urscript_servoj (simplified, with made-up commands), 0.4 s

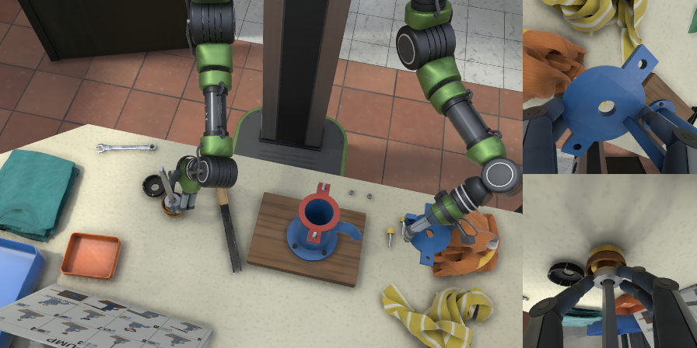R joints -12 17 52 -36 -101 -8, 531 -250 53, 28 -39 -88, 82 57 1, 31, tips 0 -29 145, 12 18 145, -12 20 146. L joints 31 15 76 52 -90 89, 551 371 160, 12 -17 -98, 48 -85 20, 66, tips 0 43 143, 12 -41 145, -12 -39 145. Torso joints 831. Camera 1038 64 1277, -45 -8 -89, -18 98 1
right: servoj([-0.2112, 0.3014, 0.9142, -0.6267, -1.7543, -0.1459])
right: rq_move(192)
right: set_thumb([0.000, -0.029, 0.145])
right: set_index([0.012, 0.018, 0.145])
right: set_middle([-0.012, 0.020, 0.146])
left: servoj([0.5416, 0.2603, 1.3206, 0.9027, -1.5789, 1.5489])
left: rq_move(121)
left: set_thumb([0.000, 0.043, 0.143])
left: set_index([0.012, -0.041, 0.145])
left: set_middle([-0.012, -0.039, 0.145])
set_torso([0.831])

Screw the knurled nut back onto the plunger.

right: servoj([-0.2141, 0.2054, 1.0591, -0.7166, -1.6840, -0.3341])
right: rq_move(182)
right: set_thumb([0.000, -0.032, 0.145])
right: set_index([0.012, 0.021, 0.146])
right: set_middle([-0.012, 0.024, 0.146])
left: servoj([0.5442, 0.2537, 1.3376, 0.9044, -1.5863, 1.5541])
left: rq_move(151)
left: set_thumb([0.000, 0.014, 0.137])
left: set_index([0.012, -0.021, 0.143])
left: set_middle([-0.012, -0.023, 0.144])
